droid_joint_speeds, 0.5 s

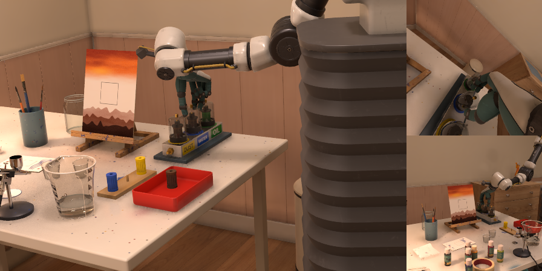R joints 22 14 64 -22 -98 107, 424 -457 844, 0 0 -100, -41 -91 0, 48, tips 16 15 124, 24 78 126, 6 78 126, -10 40 66, -22 39 60. Torso joints 446. Base. Camera 205 1306 1338, 10 -95 -31, -99 -9 -6

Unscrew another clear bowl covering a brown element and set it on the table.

[-0.24, 0.04, 0.32, 0.00, 0.26, -0.49, 0.72, 0.000, 0.012, 0.000, 0.000, -0.014, -0.001, 0.000, -0.012, 0.000, 0.000, 0.000, 0.000, 0.000, 0.000, 0.000, 0.000, 0.000, 0.000, 0.000]
